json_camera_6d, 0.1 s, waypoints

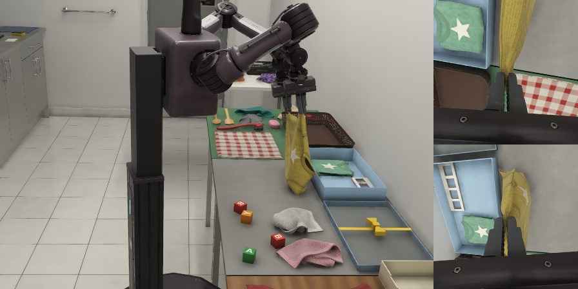R 321 -128 1893, 17 91 37, -98 18 0, 4. L 304 -144 2145, 17 91 37, -98 18 1, 3. Base. Camera 1705, 4 -93 -37
{"right": {"position": [0.321, -0.128, 1.893], "rotation": [0.065, 0.368, -0.927, -0.984, 0.179, 0.003], "gripper": 0.004}, "left": {"position": [0.304, -0.144, 2.145], "rotation": [0.061, 0.369, -0.927, -0.984, 0.180, 0.007], "gripper": 0.003}, "base": [0.000, 0.000, 0.000]}

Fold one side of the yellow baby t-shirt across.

{"right": {"position": [0.310, -0.120, 1.896], "rotation": [0.065, 0.368, -0.928, -0.985, 0.174, -0.001], "gripper": 0.006}, "left": {"position": [0.293, -0.135, 2.148], "rotation": [0.063, 0.365, -0.929, -0.984, 0.180, 0.004], "gripper": 0.000}, "base": [0.000, 0.000, 0.000]}
